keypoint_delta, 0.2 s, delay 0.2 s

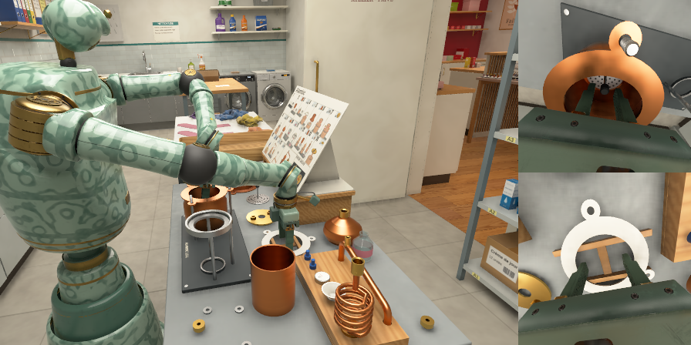R 64 560 864, 0 100 0, 21 0 -98, 62. L -190 477 971, -14 99 -3, 21 0 -98, 34. Base. Camera 582, -1 36 93, 100 3 0

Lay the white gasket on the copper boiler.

R500501499495498530507500475 L500454503 B500500500
